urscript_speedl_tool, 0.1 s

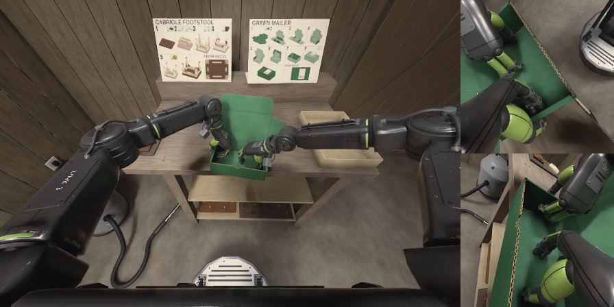R 86 532 404, 0 100 2, -85 -1 53, 56, tips 15 11 124, 24 82 126, 6 82 125, -10 40 66, -21 39 60. L -65 503 443, -44 89 8, -88 -45 14, 8, tips 16 -37 122, 23 -59 123, 6 -60 123, -10 -42 58, -21 -41 53. Base. Head 0 49. Camera 1410, 0 75 66, 100 0 0

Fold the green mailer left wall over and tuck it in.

speedl(in_tool([0.003, -0.001, -0.002, 0.00, 0.00, 0.00]), a=5) # right
rq_move(111) # right
set_thumb([0.000, 0.000, 0.000]) # right
set_index([0.000, 0.000, 0.000]) # right
set_middle([0.000, 0.000, 0.000]) # right
set_ring([0.000, 0.000, 0.000]) # right
set_little([0.000, 0.000, 0.000]) # right
speedl(in_tool([0.002, -0.010, 0.017, 0.00, 0.00, 0.00]), a=5) # left
rq_move(255) # left
set_thumb([0.000, -0.013, -0.013]) # left
set_index([0.000, 0.000, 0.000]) # left
set_middle([0.000, 0.000, 0.000]) # left
set_ring([0.000, 0.000, 0.000]) # left
set_little([0.000, 0.000, 0.000]) # left
set_base([0.000, 0.000, 0.00])
set_head([0.00, 0.00])
